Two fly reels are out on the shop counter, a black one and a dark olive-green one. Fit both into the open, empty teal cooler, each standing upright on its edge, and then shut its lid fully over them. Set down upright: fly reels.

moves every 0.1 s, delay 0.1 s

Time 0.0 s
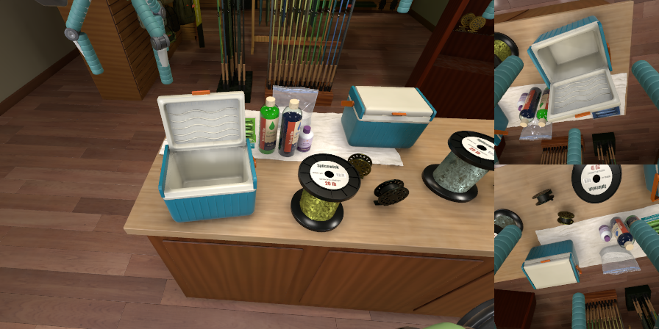C547 R567524346500600500403500474102e587498286 L466538330500600500403500474102e437496269

hold
R504507497500499500500 L492500498
R510517493 L479500494
R520532487500497500500 L461500489
R528546481500496500496 L445499485e459496478
R534556476500495500500e552531474 L433500481e453498473
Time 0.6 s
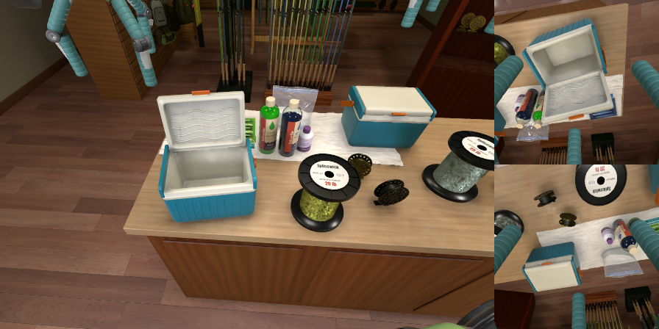C547 R571530344500600500404500472100e591500284 L460538329500600500403500474102e433496267

R536561473500495500500e552536471 L427500479e448504473
R537563473500494500500e549542471 L425500479e447510474
R537564473500494500497e545543470 L424500479e449513475
R536564474500494500500e540547471 L425500480e456513475
R536564475499494500500e535546470 L429501481e463512475
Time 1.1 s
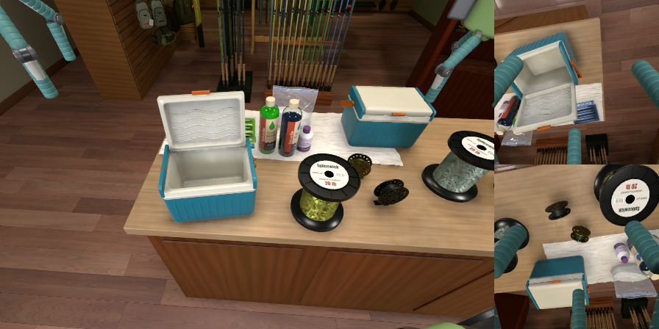C547 R585553334500600501406500466095e611514274 L432538321500600500403501474102e413497257

R534562476499494500500e530548472 L439501483
R532560478499494500500e522536471 L453500486
R531559480499494500497e512514468 L467500491
R532561482499495500500e506500466 L480500495
R535564483499495499500
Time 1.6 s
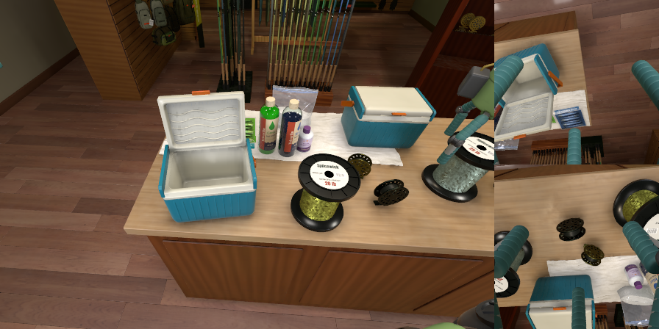C547 R598576326500600500409500459092e622529262 L412538316500600500403500474102e402501250

R535568486500495500500
R532568495500495500496
R522560515500494500500
R509549537500494499500
R495538556500494499500
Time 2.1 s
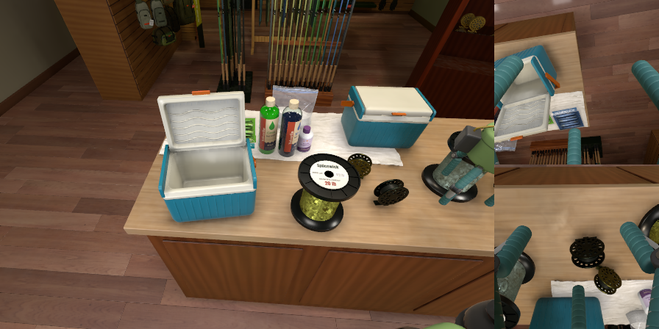C547 R609601325499600500412499452088e623530256 L410538315500600500403500474102e401501249

R487533565500495499497
R484537564500495500500
R485543555500496500500
R489546538500496500500
R493541523
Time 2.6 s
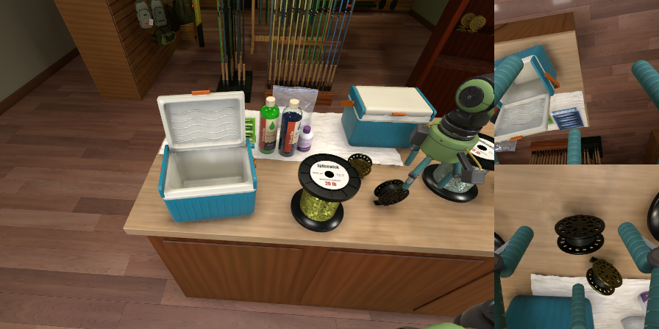C547 R605615346499600500416499446085e622556276 L410538315500600500403500474102e401501249

R496528511
R498515504
hold
hold
hold
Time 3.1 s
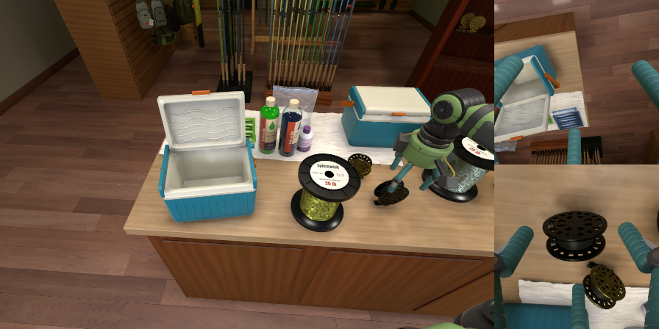C547 R604624351500600500417500444085e618566282 L410538315500600500403500474102e401501249

R500501500
R501508500
R501516500
R501523500
R501526501
R501524501
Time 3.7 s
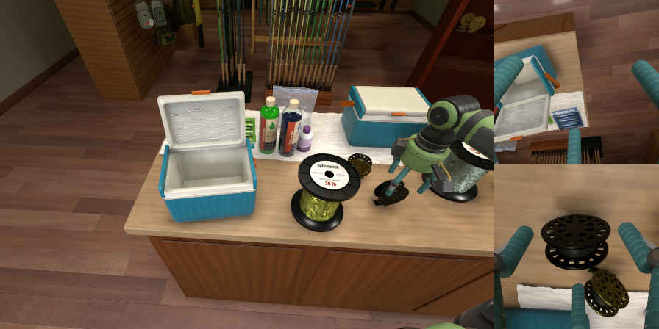C547 R604629351500600500417500444085e618567282 L410538315500600500403500474102e401501249

R501519501
R501512500
hold
hold
R500500500500500500460
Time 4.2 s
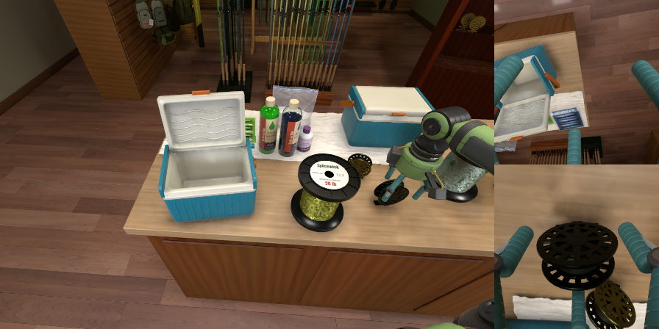C547 R604635351500600500417500444085e617569283 L410538315500600500403500474102e401501249

R499500500500500500460
R499500500500500500460
R499500500500500500460
R500500500500500500460
R500500500500500500490
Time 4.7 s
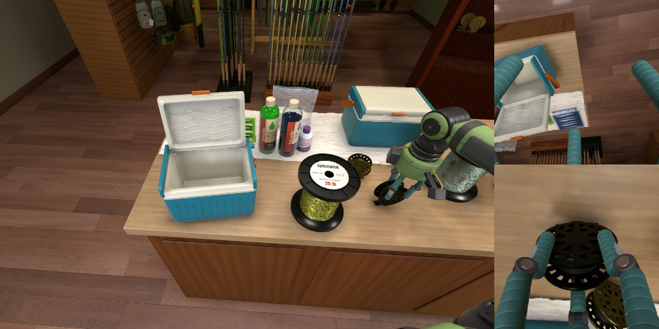C547 R604635351500600500417500444047e617569283 L410538315500600500403500474102e401501249

R500500500500500500490
R500500500500500500490
hold
R500501500
R500499500
R500488500500498500500
R500474500500496500500
R498454501500490500500
R495440500500484500500
R488431500500479500500
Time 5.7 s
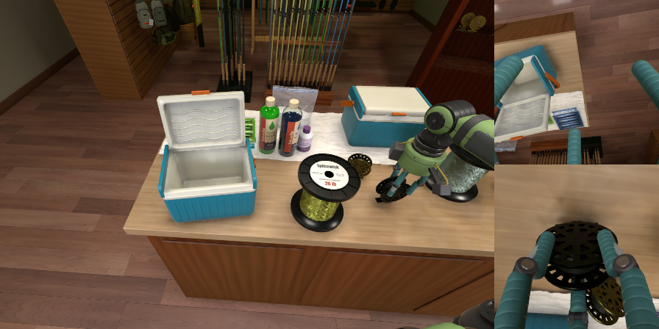C547 R604629351500600500419500441047e617567282 L410538315500600500403500474102e401501249

R481428500500477500500
R472430501500476500500
R464434502500476500500e487496523
R454441503500476500500e483492529
R447448503500476500500e481487531
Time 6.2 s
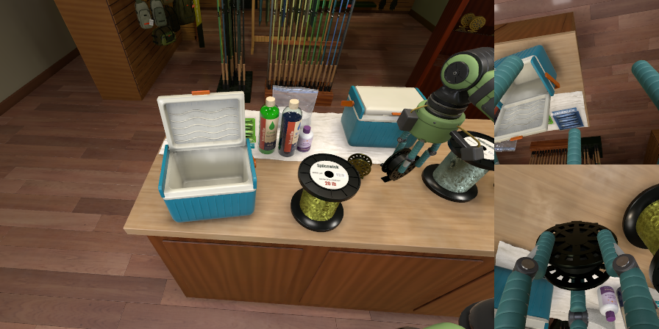C547 R596603351500600500439500421047e616564287 L410538315500600500403500474102e401501249

R439457504500476500500e478483533
R434465504500475500500e476480533
R429473504500475500500e473481533
R427480504500476500500e471479533
R425487504500476500500e468479532
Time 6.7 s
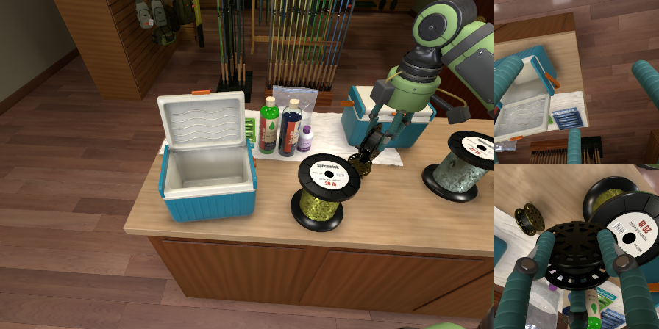C547 R574587353500600500468500405047e608558299 L410538315500600500403500474102e401501249

R424492504500476500500e466476530 Le500499500
R423496504500476501500e462473529
R423500504500476501500e460474527
R424502504500476501500e455479527
R424503504500476501500
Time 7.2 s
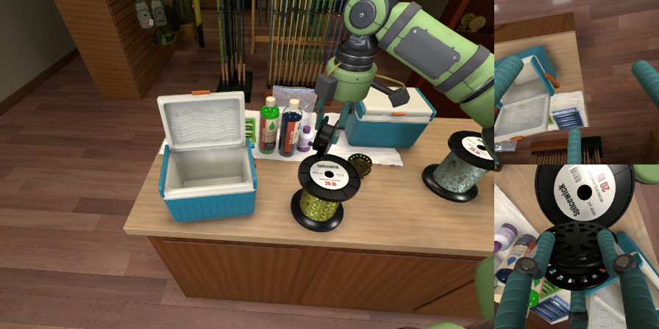C547 R545583355500600500499500400047e594549311 L410538315500600500403500474102e401501249

R424505504500476500500
R424506505501476500500
R424509504501476500500
R425511504501476501500
R427515504500476501500
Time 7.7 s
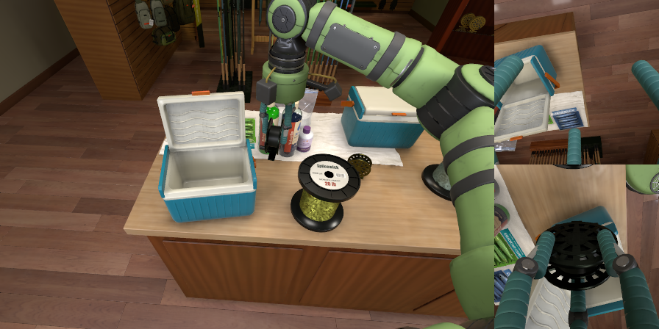C547 R516586356501600499531499405047e573546320 L410538315500600500403500474102e401501249

R432519503500477501500e439503508
R446523503500480500500
R461524502501485500500
R478518501501490501500
hold
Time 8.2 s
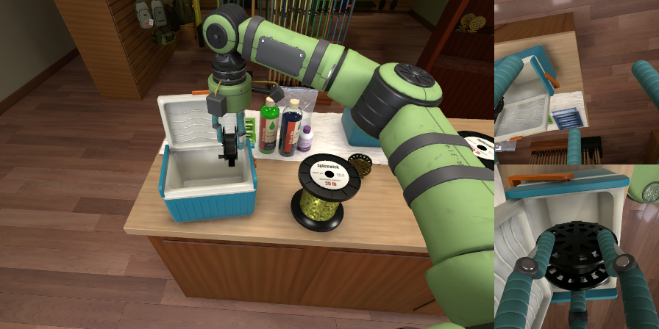C547 R492593358501600499556499417047e552548324 L410538315500600500403500474102e402501249

hold
hold
hold
hold
R500512501
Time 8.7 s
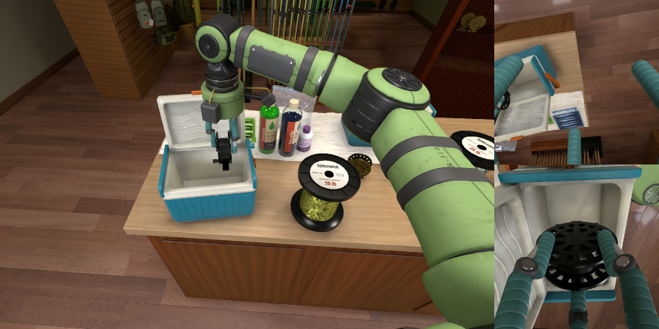C547 R490595358500600500560500420047e550549324 L410538315500600500403500474102e401501249

R500526501
R501544502
R501555501
R500562501 L500500500
R500564500e500530498
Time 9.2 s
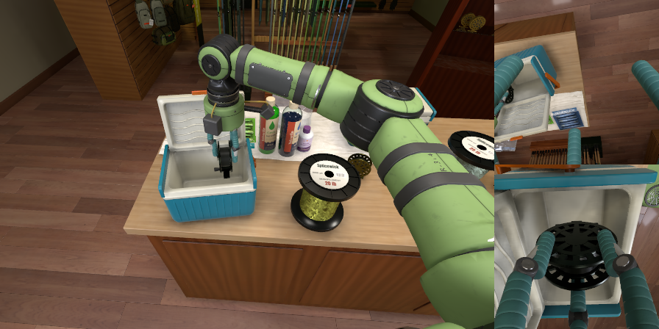C547 R490606358500600500560500420047e550555324 L410538315500600500403500474102e401501249

R500559500e499527497
R500549499e497521498
R500536499
R500524500
R500514500
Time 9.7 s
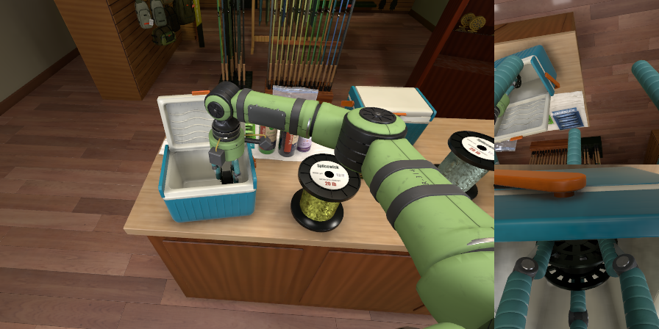C547 R490627358500600500560500420047e550565323 L410538315500600500403500474102e401501249

hold
hold
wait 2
R500500500
hold
hold
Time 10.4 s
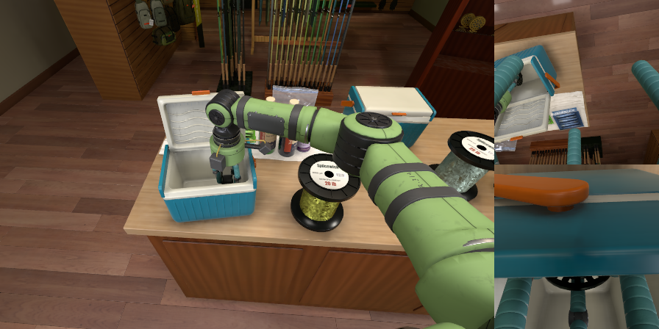C547 R490630358500600500560500420047e550566323 L410538315500600500403500474102e401501249

hold
R500500500500500500515
R500501500
hold
hold
R500501500
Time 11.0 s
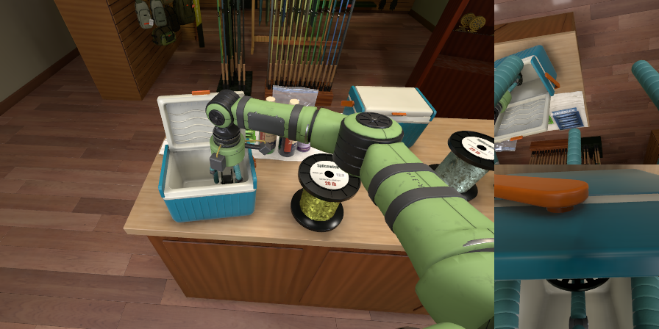C547 R490630358500600500560500420062e550566323 L410538315500600500403500474102e401501249

hold
R500499500
R500489500
R500475500
R501457500
R502442500500500500503
R512434503
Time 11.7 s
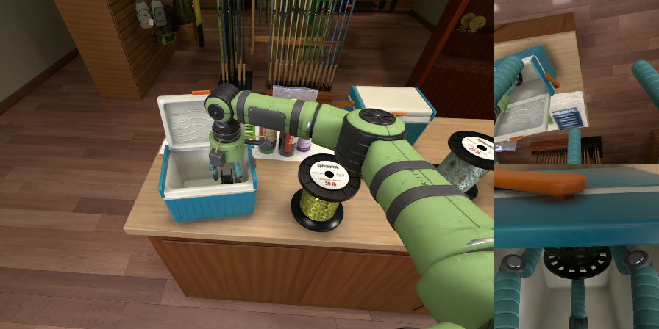C547 R490625358500600500560500420062e550564323 L410538315500600500403500474102e401501249

R524433505500501500505
R542443508e532471500 Le500500501
R556455511e541476498
R566469513e550483493
R572479515499501500504
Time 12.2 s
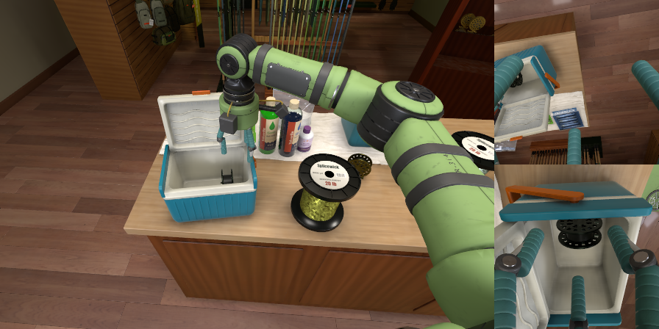C547 R500602360500600501559501420067e559553324 L410538315500600500403500474102e401501249

R574488515
R576493515
R576498515500501499500
R577501515500501499504
R577505515500502499500
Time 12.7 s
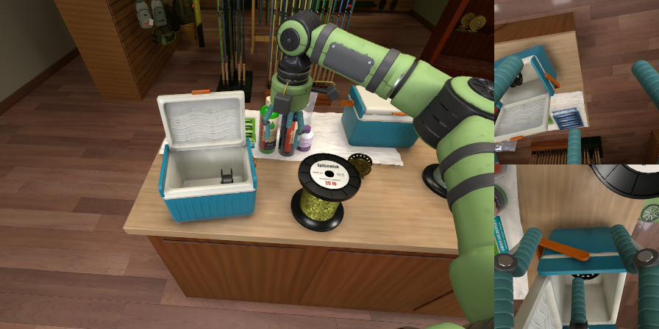C547 R527596366499600500559500419071e578551319 L410537315500600500403500474102e401501249

R577507515500502500503e536500482
R576510515
R575513515
R574516515500501499500
R574521515500501499504
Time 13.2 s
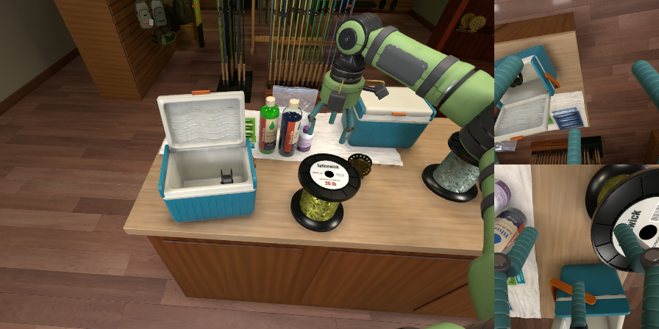C547 R556599372499600500557500418078e592552312 L410538315500600500403500474102e401501249

R571528514
R567536514
R555546511500501499500
R543553509
R527551505501501499500
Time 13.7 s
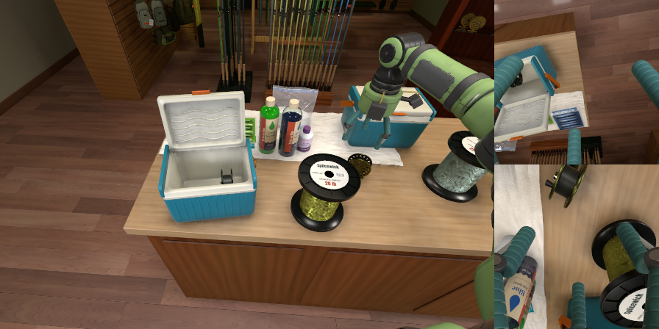C547 R582610377499600499556500417082e596556309 L410538315500600500403500474102e401501249

R515543503501501499503
R506528501
hold
hold
hold
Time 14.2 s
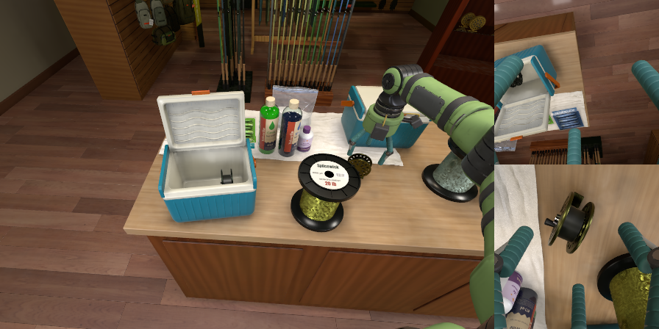C547 R590625379500600500555500417085e596562309 L410538315500600500403500474102e401501249

hold
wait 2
R500508500
R500516501e496503502
R500524501
R501526502
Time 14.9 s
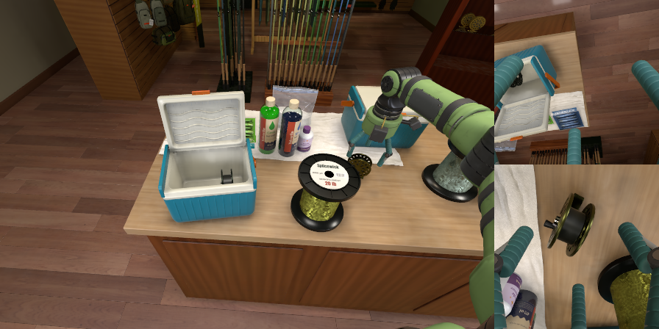C547 R590627379500600500555500417085e595562309 L410538315500600500403500474102e401501249

R501523501
R501518501
R500511500
R500506500
hold
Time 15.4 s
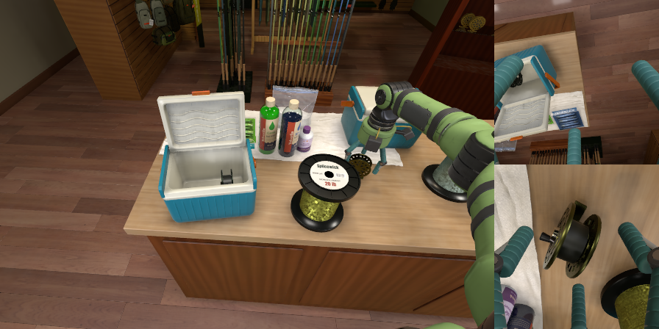C547 R590635379500600500555500417085e593566310 L410538315500600500403500474102e401501249

R500501500500499500460
R500500500500499500460
R500500500500500500460
R500500500500500500460
R500500500500500500490
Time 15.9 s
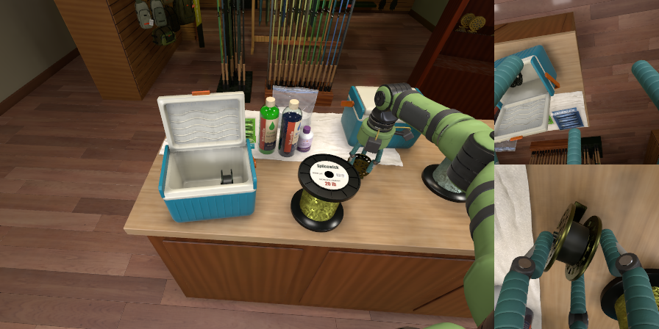C547 R590636379500600500556500417048e593566310 L410538315500600500403500474102e401501249

R500500500500500500490
R500500500500500500490
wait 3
R500498500
R500487500500501500500
R499472500500503500500
R495452499500507500500
R488437498500510501500
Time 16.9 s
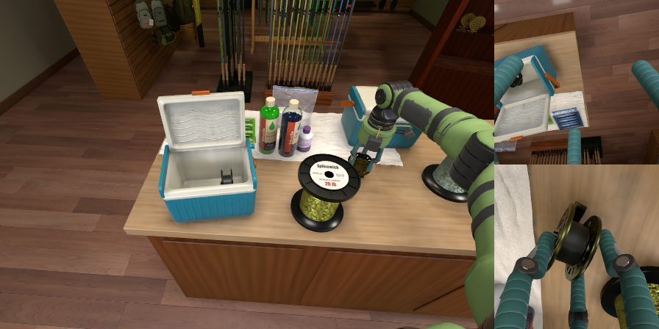C547 R590633379500600500555500416047e593565310 L410538315500600500403500474102e401501249

R478429495500513500500
R468429494500514500500e504471500
R457435491500514500500
R448441490499515500500
R439450488499515500500
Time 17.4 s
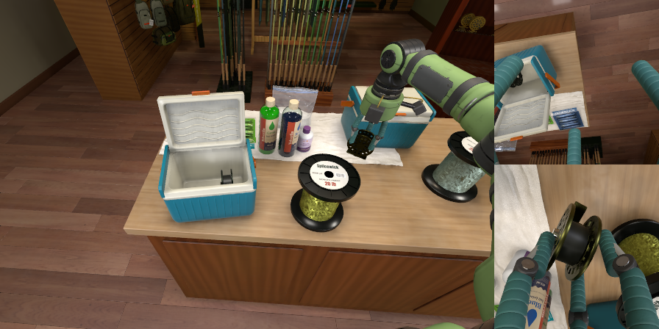C547 R581609378500600501541500409047e596555309 L410538315500600500403500474102e401501249

R433456487499515500500
R428464486500514500500
R426470485500514500500
R424476485500515501500e471489515
R423480485500515501500e466488516
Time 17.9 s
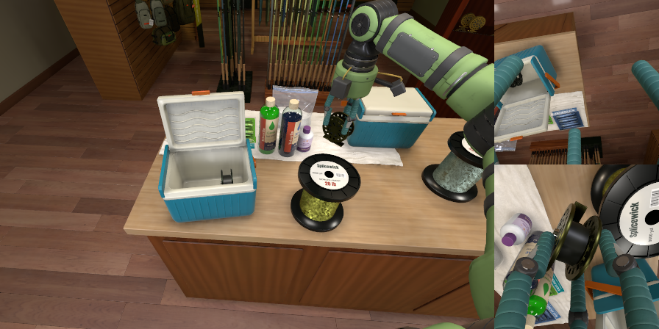C547 R556592373500600500523500403047e590549313 L410538315500600500403500474102e401501249

R422484485500515501500
R422487484500515500500
R421490484500515500500
R421492484500515500500
R421494485500515500500
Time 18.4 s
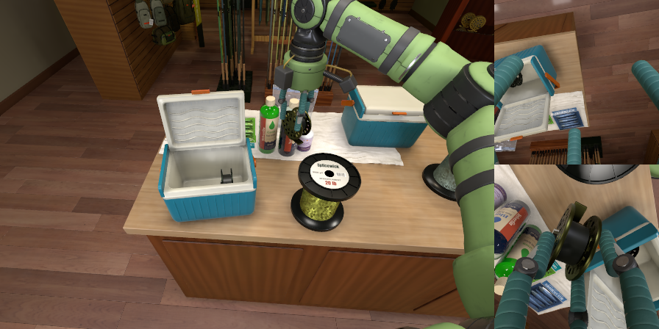C547 R527585367500600500504500400047e575545320 L410537315500600500403500474102e401501249

R420495485500515501500
R420497485500515501500e438493506
R420499484500515501500e436493502
R420503484500514500500e434494496
R422508484501514500500
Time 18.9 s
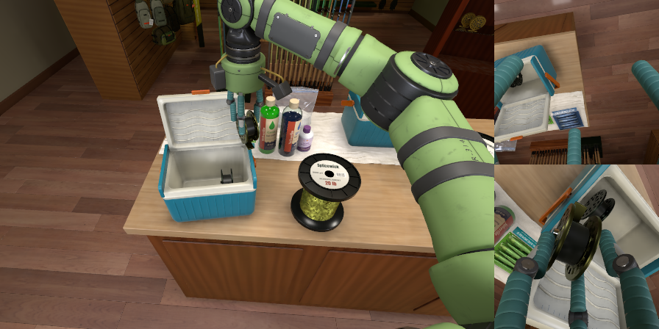C547 R497584362500600499484499401047e553544323 L410538315500600500403500474102e401501249

R425517485501514500500
R431525486501514500500
R447531489500512500500
R465533493500510501500
R482525497
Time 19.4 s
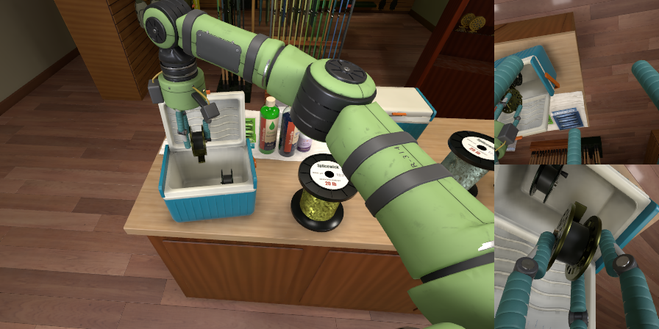C547 R469590356500600500466500406047e527545319 L410538315500600500403500474102e401501249

hold
hold
hold
R500500499
hold
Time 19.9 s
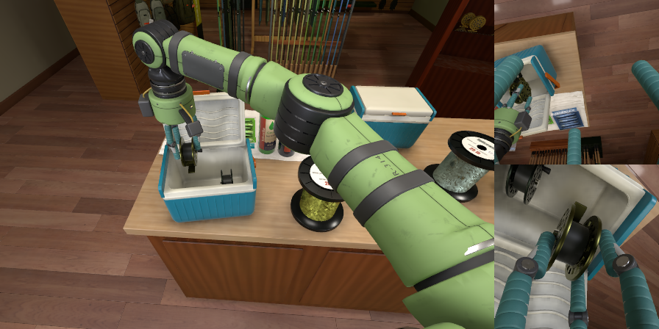C547 R464597355499600500461499408047e523548318 L410538315500600500403500474102e401501249

hold
hold
R500512500
R500525500
R500543500
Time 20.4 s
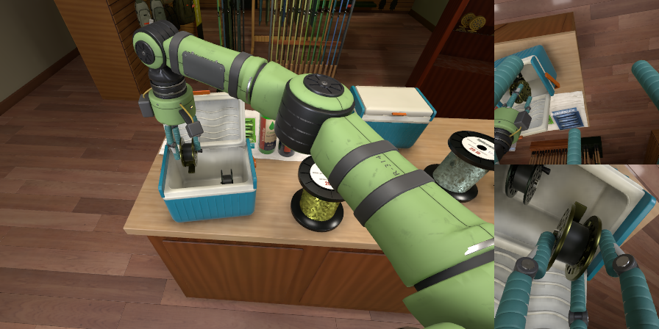C547 R464597355499600500461499408047e523549318 L410538315500600500403500474102e401501249

R500555501
R500562501e501530499
R500564501e498530497
R500558500
R500549499
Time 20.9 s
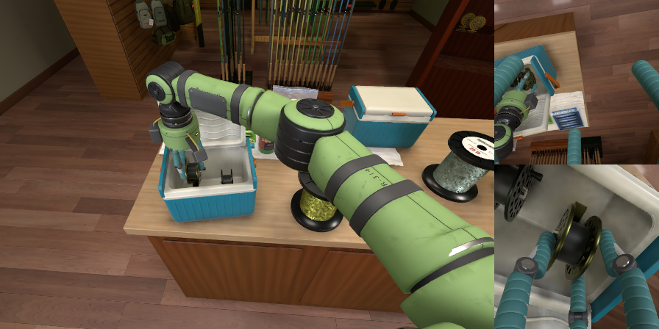C547 R464617355500600499461499408047e524559318 L410538315500600500403500474102e401501249

R500536499
R500524499
R500513500
hold
hold
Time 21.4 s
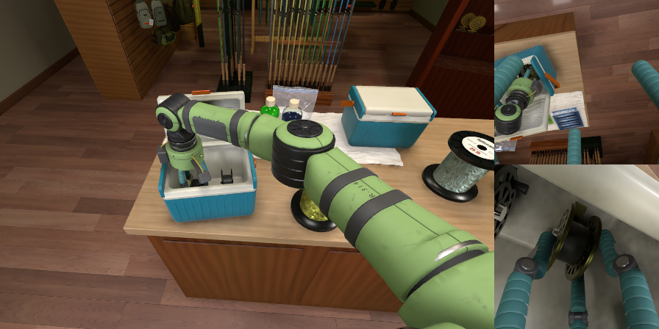C547 R464631355499600500461499408047e522566317 L410538315500600500403500474102e401501249

hold
hold
R500502500500501499515
hold
hold
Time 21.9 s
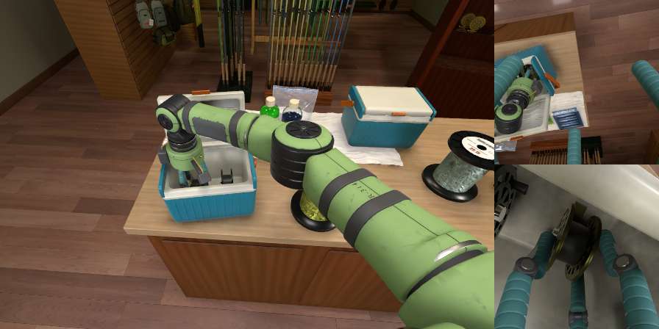C547 R464631356500600500461500408051e522566317 L410538315500600500403500474102e401501249

R500500500500500500500
hold
hold
R500497500
R500487500
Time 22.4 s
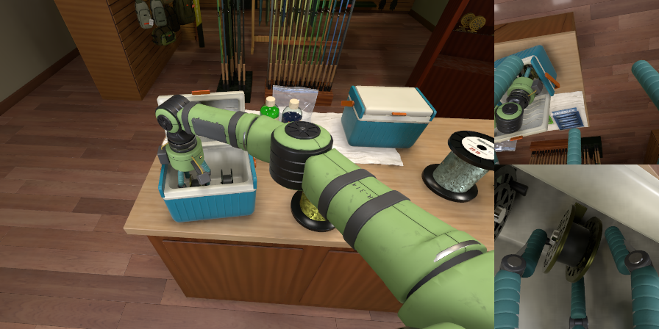C547 R464632355500600500460500408062e522566317 L410538315500600500403500474102e401501249

R500474500
R500456500501499500500
R500442501503497500506
R500432501506493500500e514463507
R501428503509488501510e514460508
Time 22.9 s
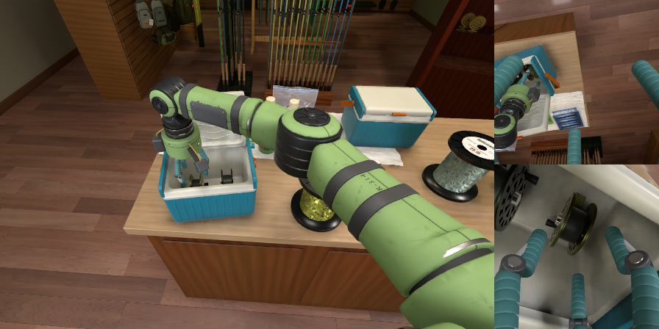C547 R464619356500600501462501408065e524561318 L410538315500600500403500474102e401501249

R502426505511485500500e515458505
R503426507512483500505e512459503
R504426511512483499500e509459499
R506427515513483498505
R509431523513483498500
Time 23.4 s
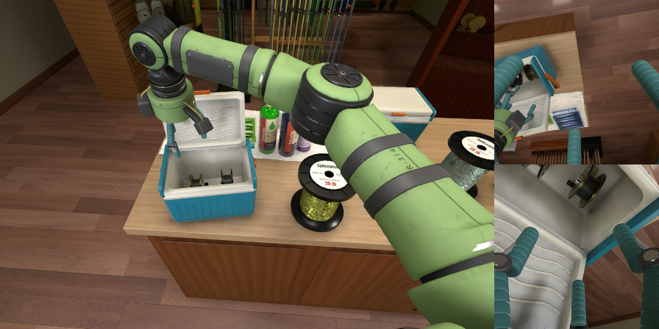C547 R465590358498599516481515403079e529546320 L410538315500600500403500474102e401501249

R513436531513483497504
R517447542513483497500
R520459549512484497503
R519478546511486497500
R516493537509490497500
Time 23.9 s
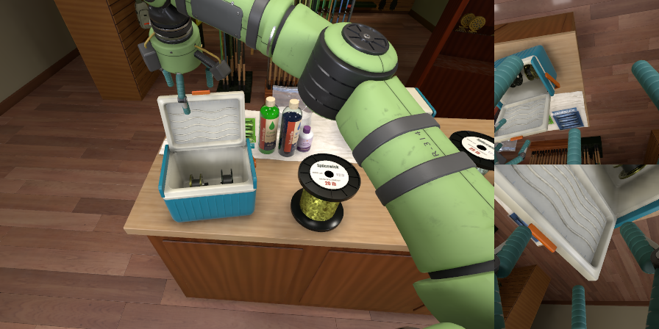C547 R471569372496595531503531405088e530534318 L410538315500600500403500474102e401501249

R510502523506493498500
R505504512
hold
hold
hold
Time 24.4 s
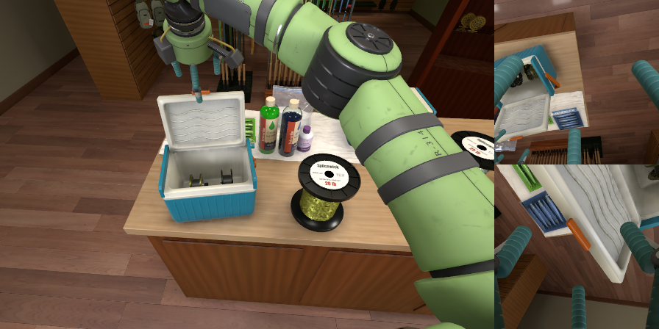C547 R474569379495593537511537408088e531534319 L410538315500600500403500474102e401501249

hold
R500511504500500500497
R499522508500500500496
R499533511
R498537509500500500483
R500526492501500500500e516510506
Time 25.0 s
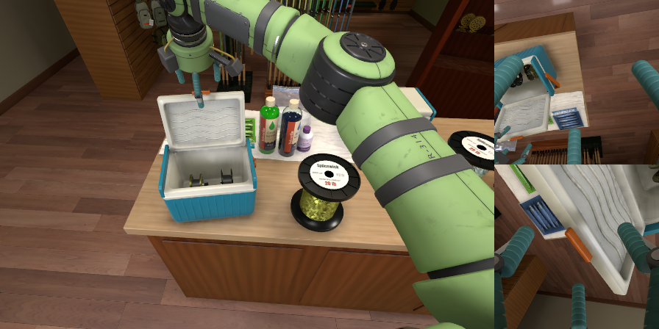C547 R474575382495593537511537408081e531537319 L410538315500600500403500474102e401501249

R502513473502500500485
R505503455504500500500
R508505445505500500500
R509513444506500500503
R508521448506500501512
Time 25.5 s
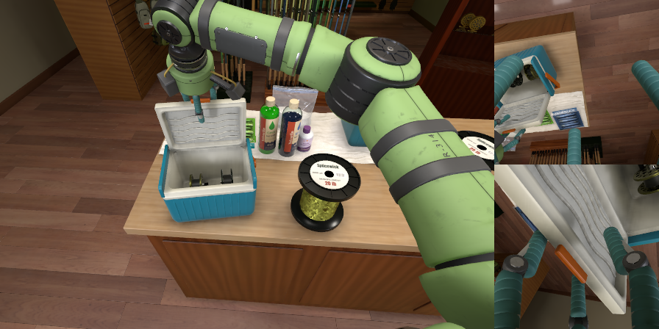C547 R475580370495591541511542410059e540539322 L410538315500600500403500474102e401501249

R506531454506500501500
R505537460506500501514e517513503
R504541468506500501500
R503541477505500501514
R502539486505500501500
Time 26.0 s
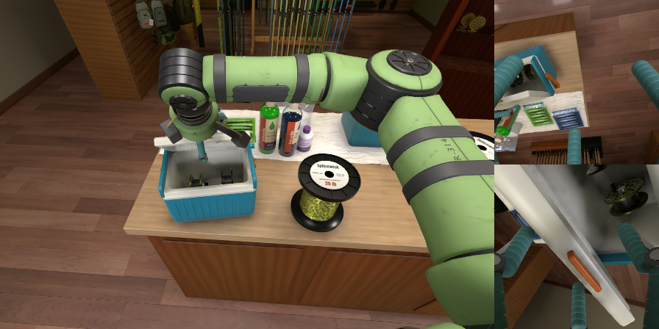C547 R477592354494587549510550414085e550543323 L410538315500600500403500474102e401501249

R500535492504500500510
R500530494503500500500
R500526491502500500500
R501519486
R502514481500500500500
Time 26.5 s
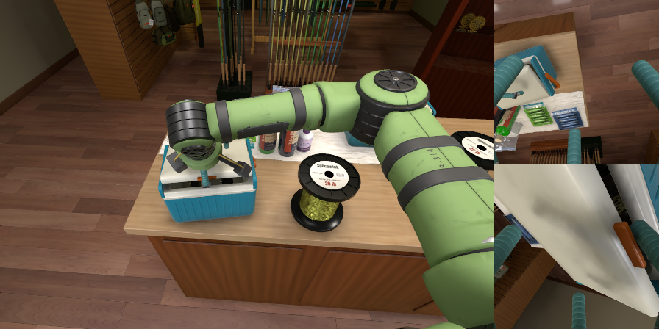C547 R477604350494584553510554416102e551550324 L410538315500600500403500474102e401501249

R503513475495500499500
R504516471489500499500
R504517473487500499500
R503517479489500499500
R502516487
